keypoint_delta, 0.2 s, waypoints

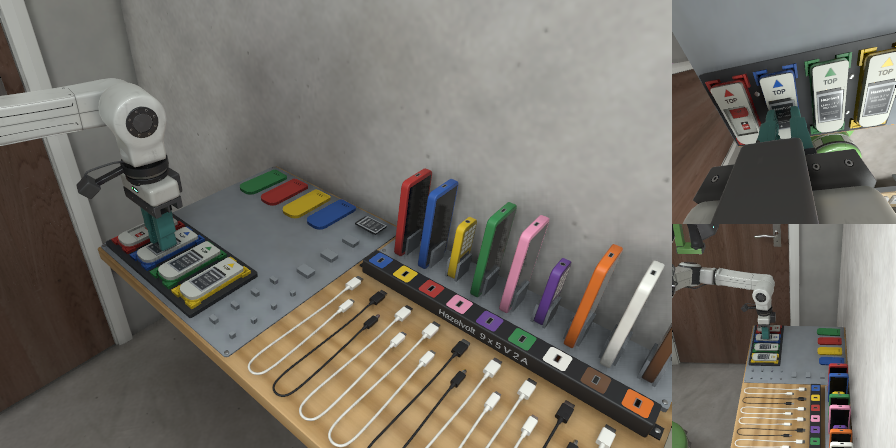R -288 508 671, 0 100 0, 74 0 -68, 20. Base. Camera 544, 1 58 82, 100 -2 0

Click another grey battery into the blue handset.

R501508500499501501499501501 B500500500
